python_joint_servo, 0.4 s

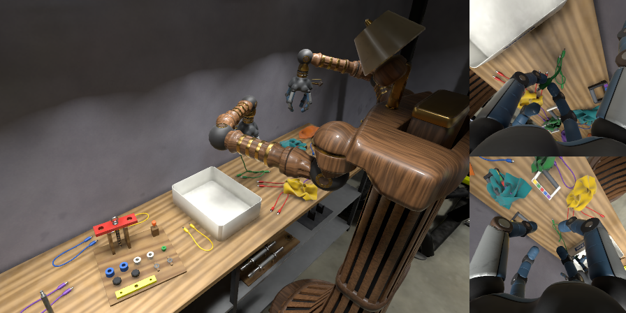R joints 63 99 -78 105 102 -99 -47, 644 -372 445, 0 0 -100, 0 100 0, 65, tips 0 -42 179, 42 0 179, 0 42 179, -42 0 179. L joints 15 86 -91 83 86 -88 -98, 723 -50 242, 0 0 -100, 97 26 0, 162, tips 0 147 155, 15 0 179, 0 -34 132, -12 0 177. Torso joints 398. Base. Camera -285 1081 1170, 58 -61 -54, -70 -72 5
right.servo_j([1.108, 1.731, -1.356, 1.824, 1.779, -1.734, -0.820])
right.gripper.move(0.065)
right.move_thumb(0.000, -0.042, 0.179)
right.move_index(0.042, 0.000, 0.179)
right.move_middle(0.000, 0.042, 0.179)
right.move_ring(-0.042, 0.000, 0.179)
left.servo_j([0.268, 1.504, -1.595, 1.446, 1.506, -1.532, -1.703])
left.gripper.move(0.162)
left.move_thumb(0.000, 0.147, 0.155)
left.move_index(0.015, 0.000, 0.179)
left.move_middle(0.000, -0.034, 0.132)
left.move_ring(-0.012, 0.000, 0.177)
torso.move(0.398)
base.move(0.000, 0.000, 0.000)

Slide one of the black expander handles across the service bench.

right.gripper.move(0.066)
right.move_thumb(0.000, -0.043, 0.179)
right.move_index(0.043, 0.000, 0.179)
right.move_middle(0.000, 0.043, 0.179)
right.move_ring(-0.043, 0.000, 0.179)
left.servo_j([0.281, 1.520, -1.577, 1.460, 1.517, -1.554, -1.707])
left.move_thumb(0.000, 0.148, 0.154)
left.move_index(0.000, 0.000, 0.170)
left.move_ring(0.003, 0.000, 0.168)
